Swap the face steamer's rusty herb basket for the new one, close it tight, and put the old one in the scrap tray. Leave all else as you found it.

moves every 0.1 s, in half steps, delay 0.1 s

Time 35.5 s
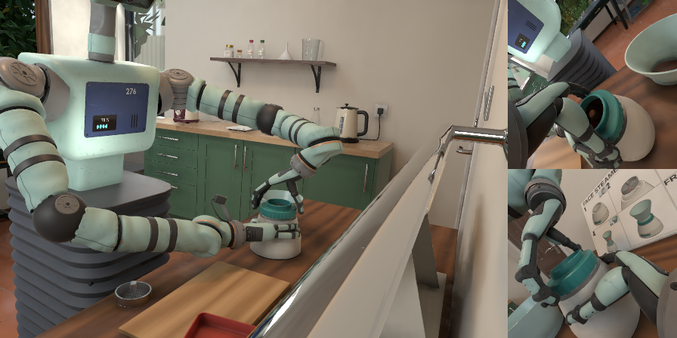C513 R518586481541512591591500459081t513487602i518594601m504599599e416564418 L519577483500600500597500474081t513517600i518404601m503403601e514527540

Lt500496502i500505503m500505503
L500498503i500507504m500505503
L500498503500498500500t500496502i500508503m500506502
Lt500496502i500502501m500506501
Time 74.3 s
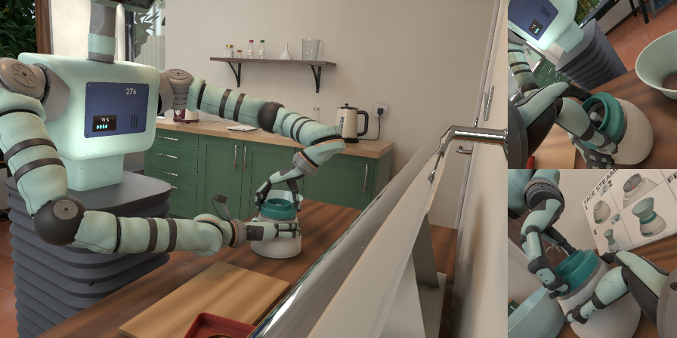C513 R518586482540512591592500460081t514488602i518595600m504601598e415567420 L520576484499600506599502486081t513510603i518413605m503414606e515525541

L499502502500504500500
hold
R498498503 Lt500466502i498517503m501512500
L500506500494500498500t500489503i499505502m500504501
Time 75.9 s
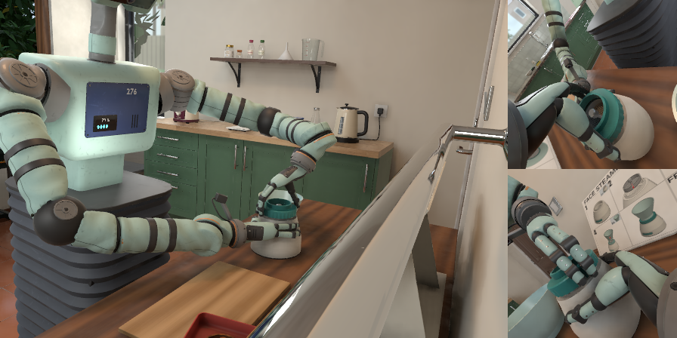C513 R518586482540512591592501460081t514488602i518595600m504600598e415567420 L520577483500600501572499570081t513518600i518404600m503403601e514531565

L499496502497390500500
L499496502497390500500
L496498502498390499500
L494498501498390499500
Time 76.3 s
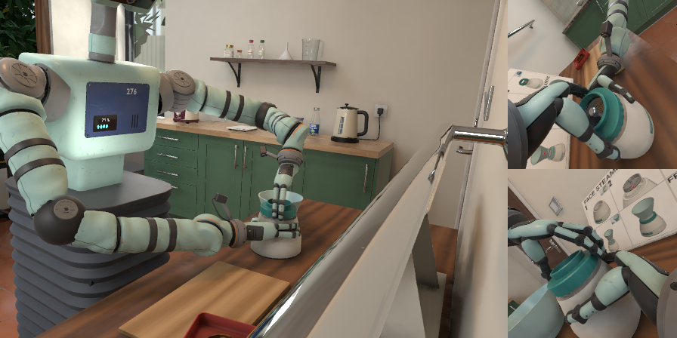C513 R518586482540512591592501460081t514487602i518595600m504600598e415567420 L520578484500600501496499600081t513517600i518404600m503403602e511527579

L494496498498390499500
L497496498498390499500
Rt498535503 L498496499500390497500
L498496499500388497500
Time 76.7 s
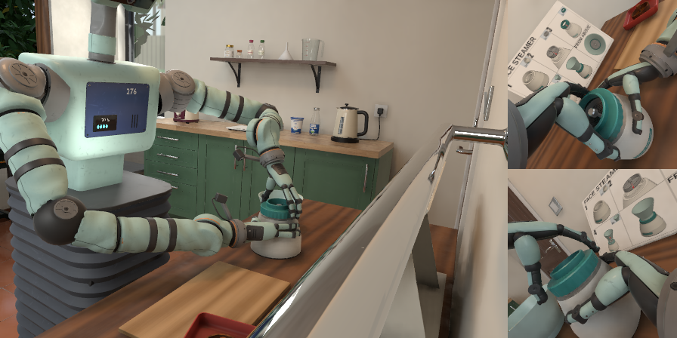C513 R518586482540512591592501460081t514487602i518595600m504600598e415567420 L520578484498600500424498565081t513517600i518404600m503403602e512531573

L498494499501390496500
L498494499502400497500
R496498505 L498494499502416497500
L500494500502450497500
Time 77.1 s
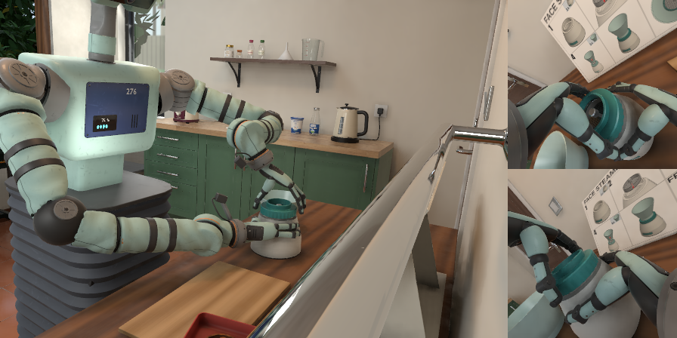C513 R518586482540512591592501460081t514487602i518595600m504600598e415567420 L520577484499600499400499496081t513517600i518404600m503403602e514533556

L500496500502482497500
L499496502
hold
Lt500498501i500503502m500503502
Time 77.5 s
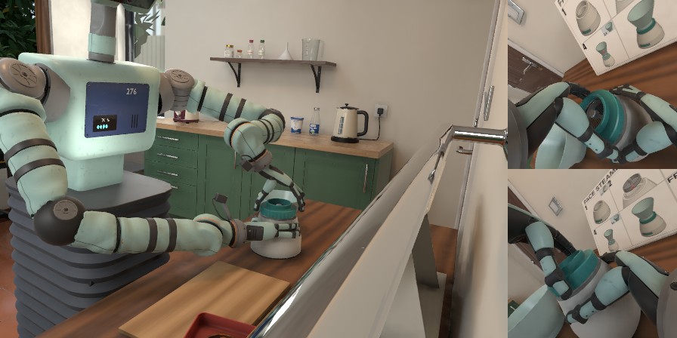C513 R518586482540512591592501460081t514487602i518595600m504600598e415567420 L520577483500600500401500488081t513517600i518404600m503403602e514532553

L496498502t500496502i500505503m500505503
L495498504500502500500i500506503m500505503
L496498502t500497502i500506503m500506502
L496498499t500496502i500505502m500506501
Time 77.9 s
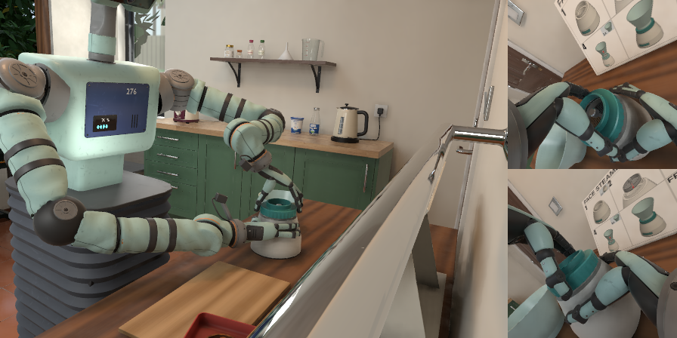C513 R518586482540512591592501460081t514487602i518595600m504600598e415567420 L520577484500600500401500489081t513514602i518409603m503409605e514532554

Lt500496502i499500500m500505501
L496498499500504500500t500499500m500506500
L497496498500520500500t501492502i500506502m500503500
L497496498500540500500t501491503i500508503
